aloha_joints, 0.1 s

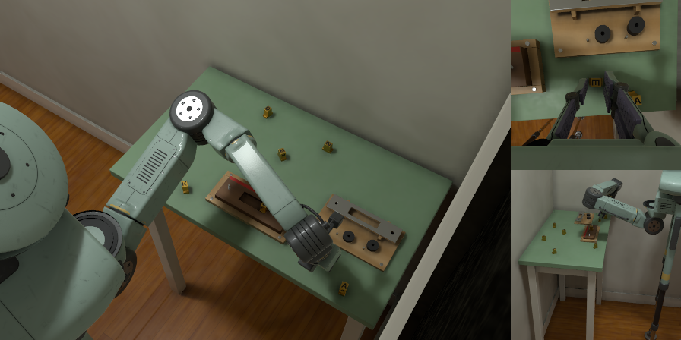R joints -15 108 84 119 91 94 -109, 597 -291 44, 36 4 -93, 9 -100 -1, 28. Torso joints 610. Base. Camera 104 -564 1195, 40 39 -83, 68 -73 -2
[-0.268, 1.879, 1.457, 2.079, 1.595, 1.647, -1.906, 0.23, 0.610, 0.000, 0.000, 0.000]

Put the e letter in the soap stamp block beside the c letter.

[-0.272, 1.867, 1.471, 2.091, 1.613, 1.631, -1.916, 0.20, 0.610, 0.000, 0.000, 0.000]
